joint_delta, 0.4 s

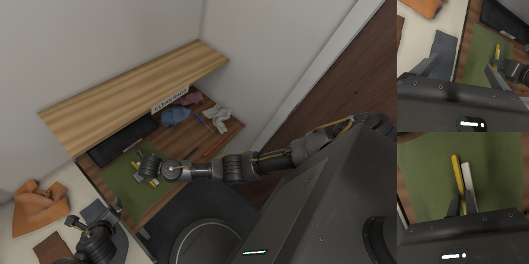R joints 25 -9 -46 66 12 -76 36, 551 29 24, 34 0 -94, -1 -100 0, 13. L joints 23 46 -49 116 -40 -53 107, 493 233 119, 58 -21 -79, 0 -97 26, 110. Torso joints 865. Camera 224 172 868, 30 -49 -82, -73 -67 13

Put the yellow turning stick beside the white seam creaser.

R497500511505492499494515
